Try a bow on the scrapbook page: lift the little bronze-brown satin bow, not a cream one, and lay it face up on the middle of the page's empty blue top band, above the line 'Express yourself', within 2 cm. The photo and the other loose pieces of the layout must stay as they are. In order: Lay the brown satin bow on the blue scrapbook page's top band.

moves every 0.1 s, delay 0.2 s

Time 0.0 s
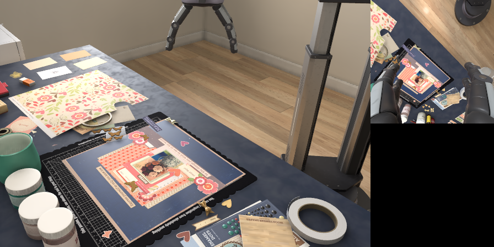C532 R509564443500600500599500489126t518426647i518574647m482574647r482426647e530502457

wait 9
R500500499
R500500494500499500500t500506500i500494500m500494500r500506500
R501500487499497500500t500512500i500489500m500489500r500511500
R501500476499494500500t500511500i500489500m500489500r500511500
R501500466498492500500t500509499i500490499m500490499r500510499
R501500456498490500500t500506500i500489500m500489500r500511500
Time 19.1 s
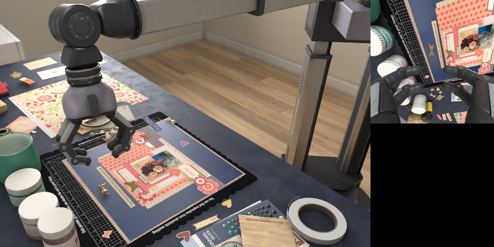C532 R458598381508598482591500542045t518469633i518530633m482530633r482470633e474538407

Rt500484506i500518506m500519506r500481506
Rt500484501i500519502m500519502r500481502
Rt500481500i500519501m500519501r500481501
Rt500483500i500518500m500518500r500482500
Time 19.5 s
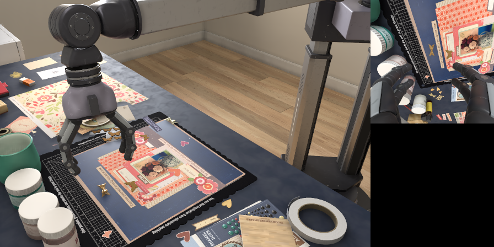C532 R458598381508598482591500542088t518449647i518552646m482552646r482448646e474538407

Rt500485500m500513500r500487500
Rt500493500
Rt500497500
hold
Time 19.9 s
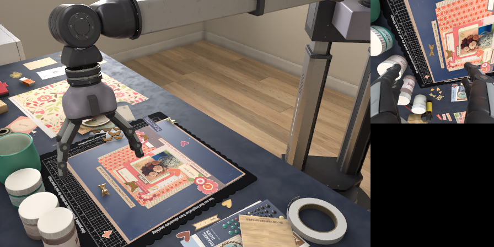C532 R458598381508598482591500542126t518427647i518573647m482573646r482426646e474538407

hold
hold
hold
hold
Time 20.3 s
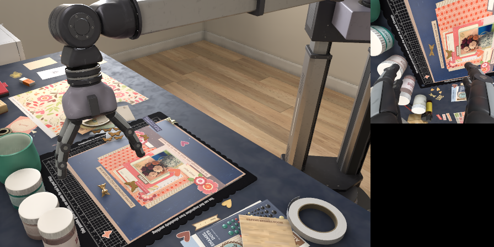C532 R458598381508598482591500542126t518426647i518574647m482574647r482426647e474538407

hold
hold
hold
hold
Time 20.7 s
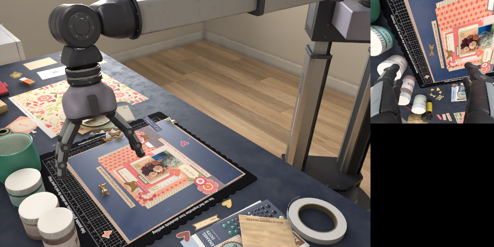C532 R458598381508598482591500542126t518426647i518574647m482574647r482426647e474538407

hold
hold
hold
hold
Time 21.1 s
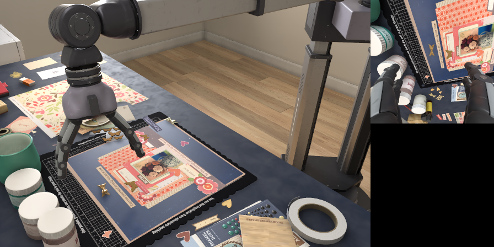C532 R458598381508598482591500542126t518426647i518574647m482574647r482426647e474538407

done
